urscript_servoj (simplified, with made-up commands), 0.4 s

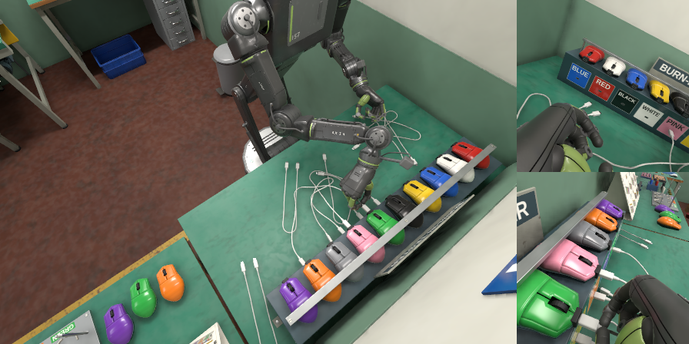R joints 43 2 -28 70 -22 -102 116, 620 -198 96, 43 2 -90, -3 -100 -4, 0, tips 17 38 106, 19 52 108, 7 45 62, -10 43 56, -22 42 51. L joints -18 16 -24 128 -15 -40 95, 402 72 95, 50 -72 -47, -82 -57 0, 10, tips 17 -29 106, 17 -65 108, 6 -43 74, -10 -40 66, -21 -39 59. Torso joints 459. Base. Camera 687 -594 855, -42 25 -87, 59 81 -5
right: servoj([0.7473, 0.0300, -0.4838, 1.2302, -0.3875, -1.7775, 2.0282])
right: rq_move(255)
right: set_thumb([0.017, 0.038, 0.106])
right: set_index([0.019, 0.052, 0.108])
right: set_middle([0.007, 0.045, 0.062])
right: set_ring([-0.010, 0.043, 0.056])
right: set_little([-0.022, 0.042, 0.051])
left: servoj([-0.3164, 0.2834, -0.4149, 2.2347, -0.2572, -0.6923, 1.6574])
left: rq_move(229)
left: set_thumb([0.017, -0.029, 0.106])
left: set_index([0.017, -0.065, 0.108])
left: set_middle([0.006, -0.043, 0.074])
left: set_ring([-0.010, -0.040, 0.066])
left: set_little([-0.021, -0.039, 0.059])
set_torso([0.459])
set_base([0.000, 0.000, 0.0000])

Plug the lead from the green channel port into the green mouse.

right: servoj([0.7439, 0.0465, -0.5043, 1.2527, -0.3685, -1.7889, 2.0399])
right: set_thumb([0.018, 0.039, 0.104])
right: set_index([0.019, 0.054, 0.105])
right: set_middle([0.007, 0.043, 0.069])
right: set_ring([-0.010, 0.042, 0.060])
right: set_little([-0.021, 0.040, 0.056])
left: servoj([-0.3191, 0.2834, -0.4146, 2.2359, -0.2588, -0.6904, 1.6577])
left: set_middle([0.006, -0.044, 0.074])
